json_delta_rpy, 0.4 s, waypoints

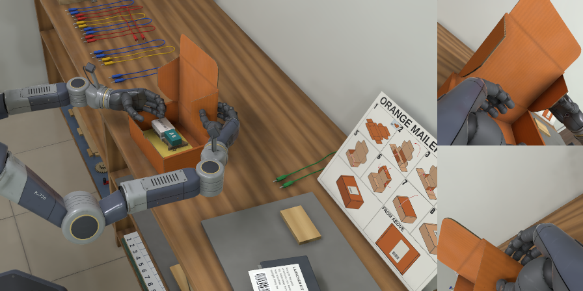R 680 -71 999, -8 100 0, 100 8 0, 35, tips 14 26 124, 21 75 125, 4 76 125, -12 75 122, -28 64 110. L 561 65 928, 22 -97 -6, -97 -22 -5, 52, tips 15 -13 124, 21 -80 125, 4 -80 125, -12 -81 121, -25 -84 109. Base. Camera 165 -1164 1925, 34 68 -65, 91 -41 4

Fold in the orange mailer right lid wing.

{"right": {"position": {"x": 6.7, "y": 8.1, "z": 10.6}, "rotation": {"roll": 0.1, "pitch": 0.2, "yaw": -0.1}, "grip": 0.31, "thumb": {"thumb_x": 1.1, "thumb_y": 6.0, "thumb_z": 0.2}, "index": {"index_x": 0.0, "index_y": 0.8, "index_z": 0.0}, "middle": {"middle_x": 0.0, "middle_y": -0.3, "middle_z": 0.0}, "ring": {"ring_x": 0.0, "ring_y": 0.1, "ring_z": 0.0}, "little": {"little_x": -0.2, "little_y": -1.6, "little_z": 0.1}}, "left": {"position": {"x": -2.4, "y": -7.1, "z": -14.7}, "rotation": {"roll": -5.6, "pitch": 1.8, "yaw": -1.0}, "thumb": {"thumb_x": 0.0, "thumb_y": 0.2, "thumb_z": 0.0}, "middle": {"middle_x": 0.0, "middle_y": -0.6, "middle_z": -0.1}, "little": {"little_x": -2.9, "little_y": 0.1, "little_z": 0.2}}, "base": {"forward": 0.0, "left": -0.1, "turn_left": 0.0}}
